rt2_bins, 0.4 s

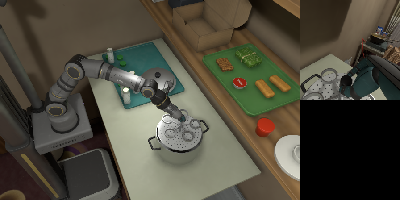R 573 -317 1051, 49 9 -87, 17 -99 0, 12, tips 12 22 104, 13 54 105, 6 38 53. Base. Camera 192 -879 1952, 24 60 -76, 93 -38 -1

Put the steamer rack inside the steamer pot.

0 127 128 101 128 128 126 255 128 128 128 128 128 128 128 128 128 128 128 128
